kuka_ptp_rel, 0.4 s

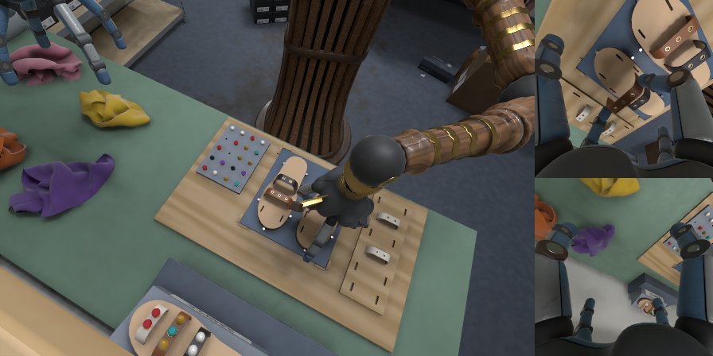R joints 93 92 -68 109 95 -95 -43, 555 -607 350, 28 1 -96, 47 87 14, 195, tips 0 -110 179, 109 0 179, 0 109 179, -109 0 179. L joints 19 80 -82 84 79 -96 134, 730 -10 119, -1 0 -100, -34 -94 0, 77, tips 0 47 179, 126 0 171, 0 -49 178, -127 0 171. Torso joints 265. Camera 945 -174 743, -42 0 -91, -13 99 6

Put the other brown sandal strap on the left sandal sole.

L: PTP_REL {A1 0.02, A2 -0.43, A3 -1.28, A4 -0.46, A5 -0.32, A6 1.38, A7 -0.25}
L: GRIP(61.8)
